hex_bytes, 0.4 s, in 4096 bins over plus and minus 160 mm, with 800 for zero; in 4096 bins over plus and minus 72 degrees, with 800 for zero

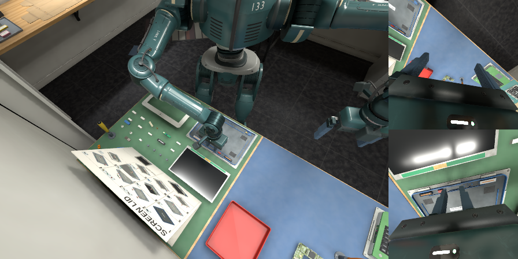R 47 750 316, 1 100 0, -80 1 60, 29. L 412 503 229, 0 100 0, 97 0 -23, 110. Base. Camera 802, -4 88 47, 100 4 0

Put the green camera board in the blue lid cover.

986D107EA8038047F476580B7FD820800800800000800800800
